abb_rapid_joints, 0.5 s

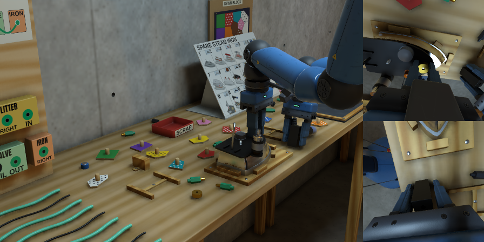R joints -13 9 78 14 -86 91, 469 -72 24, -4 23 -97, 98 18 1, 46. L joints -16 10 90 0 -100 25, 479 98 92, -1 0 -100, 15 -99 0, 24. Torso joints 845. Base. Camera -305 1007 536, 73 -60 -33, -64 -77 -2
T_ROB_R: MoveAbsJ [-13.0,8.9,77.6,13.6,-85.8,91.4], vmax, fine, tool0;
T_ROB_R: g_MoveTo 45.9;
T_ROB_L: MoveAbsJ [-16.3,9.9,89.9,0.2,-100.2,25.3], vmax, fine, tool0;
T_ROB_L: g_MoveTo 23.5;
Set_torso [845.0];
Set_base [0.0,0.0,0.0];

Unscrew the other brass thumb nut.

T_ROB_L: MoveAbsJ [-16.4,9.7,90.2,0.1,-100.1,88.9], vmax, fine, tool0;
T_ROB_L: g_MoveTo 15.7;
